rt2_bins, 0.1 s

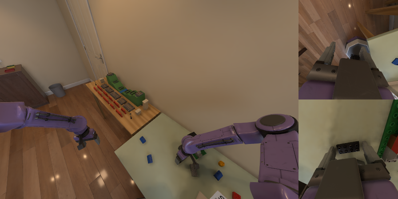R 365 -262 12, 0 0 -100, 41 -91 0, 81. L 474 324 142, 0 0 -100, 9 -100 0, 73. Base. Camera 134 -9 770, 75 -8 -65, -11 -99 0

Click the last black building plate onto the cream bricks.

0 128 128 128 128 128 128 143 128 128 128 128 128 128 56 128 128 128
